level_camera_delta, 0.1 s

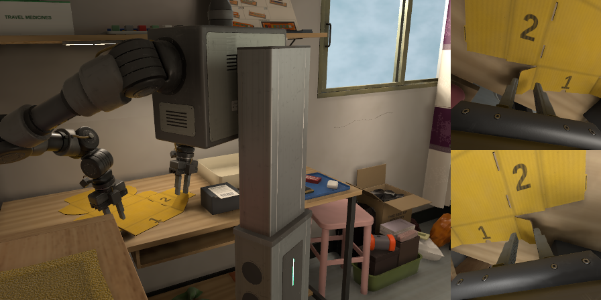R -184 528 1317, -13 98 -16, 61 21 76, 32. L -370 528 1085, 13 98 17, 61 -21 76, 32. Base. Camera 593, -1 27 96, 100 3 0

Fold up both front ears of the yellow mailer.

R480491475487500510498 L520491525513500490498
